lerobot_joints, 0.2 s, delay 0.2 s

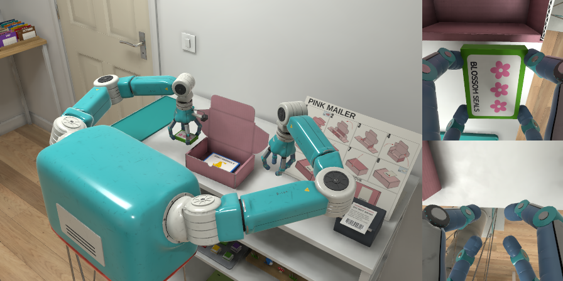R joints 85 63 -60 102 -76 93 12, 464 -223 164, 0 14 -99, -69 -71 -10, 36, tips 0 -24 123, 25 0 123, 0 25 123, -25 0 123. L joints 80 50 -59 100 -89 100 -61, 466 179 109, 0 -1 -100, -60 -80 1, 75, tips 0 45 123, 41 0 123, 0 -44 123, -45 0 123. Torso joints 383. Base. Camera -468 -719 968, 64 53 -56, 64 -77 1
{"right_j1.pos": 84.9, "right_j2.pos": 63.4, "right_j3.pos": -60.5, "right_j4.pos": 101.9, "right_j5.pos": -76.4, "right_j6.pos": 93.1, "right_j7.pos": 12.4, "right_grip.pos": 29, "right_thumb_x.pos": 0.0, "right_thumb_y.pos": -24.5, "right_thumb_z.pos": 123.0, "right_index_x.pos": 24.6, "right_index_y.pos": 0.0, "right_index_z.pos": 123.4, "right_middle_x.pos": 0.0, "right_middle_y.pos": 25.0, "right_middle_z.pos": 123.1, "right_ring_x.pos": -25.2, "right_ring_y.pos": 0.0, "right_ring_z.pos": 123.1, "left_j1.pos": 79.7, "left_j2.pos": 49.8, "left_j3.pos": -58.6, "left_j4.pos": 100.5, "left_j5.pos": -89.2, "left_j6.pos": 99.6, "left_j7.pos": -60.7, "left_grip.pos": 60, "left_thumb_x.pos": 0.0, "left_thumb_y.pos": 45.1, "left_thumb_z.pos": 123.0, "left_index_x.pos": 41.5, "left_index_y.pos": 0.0, "left_index_z.pos": 123.2, "left_middle_x.pos": 0.0, "left_middle_y.pos": -43.7, "left_middle_z.pos": 123.0, "left_ring_x.pos": -44.7, "left_ring_y.pos": 0.0, "left_ring_z.pos": 122.9, "t1.pos": 383.5, "forward.pos": 0.0, "left.pos": 0.0, "turn_left.pos": 0.0}

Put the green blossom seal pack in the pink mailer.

{"right_j1.pos": 84.9, "right_j2.pos": 63.5, "right_j3.pos": -60.5, "right_j4.pos": 102.0, "right_j5.pos": -76.4, "right_j6.pos": 93.1, "right_j7.pos": 12.4, "right_grip.pos": 29, "right_thumb_x.pos": 0.0, "right_thumb_y.pos": -24.7, "right_thumb_z.pos": 122.6, "right_index_x.pos": 24.5, "right_index_y.pos": 0.0, "right_index_z.pos": 123.4, "right_middle_x.pos": 0.0, "right_middle_y.pos": 25.5, "right_middle_z.pos": 123.2, "right_ring_x.pos": -24.6, "right_ring_y.pos": 0.0, "right_ring_z.pos": 122.6, "left_j1.pos": 86.2, "left_j2.pos": 33.1, "left_j3.pos": -62.0, "left_j4.pos": 87.2, "left_j5.pos": -91.6, "left_j6.pos": 99.1, "left_j7.pos": -57.8, "left_grip.pos": 48, "left_thumb_x.pos": 0.0, "left_thumb_y.pos": 38.5, "left_thumb_z.pos": 122.4, "left_index_x.pos": 32.6, "left_index_y.pos": -1.0, "left_index_z.pos": 121.6, "left_middle_x.pos": -3.0, "left_middle_y.pos": -31.1, "left_middle_z.pos": 122.0, "left_ring_x.pos": -31.1, "left_ring_y.pos": -1.0, "left_ring_z.pos": 121.9, "t1.pos": 383.5, "forward.pos": 0.2, "left.pos": 0.0, "turn_left.pos": 0.0}
